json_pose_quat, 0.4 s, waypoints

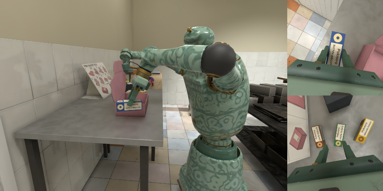R 596 -358 936, 1 -31 -95, -100 -5 1, 46. L 567 238 935, 44 4 -90, 8 -100 -1, 41. Base. Camera 561 905 1131, -8 -97 -25, -100 8 0
{"right": {"position": [0.596, -0.358, 0.936], "rotation": [0.110, 0.718, -0.679, 0.110], "gripper": 0.046}, "left": {"position": [0.567, 0.238, 0.935], "rotation": [0.012, -0.973, -0.038, -0.228], "gripper": 0.041}, "base": [0.000, 0.000, 0.000]}

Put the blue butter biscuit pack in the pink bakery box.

{"right": {"position": [0.649, -0.389, 0.925], "rotation": [0.111, 0.714, -0.682, 0.111]}, "left": {"position": [0.565, 0.082, 0.934], "rotation": [-0.014, -0.971, 0.059, -0.230], "gripper": 0.035}}
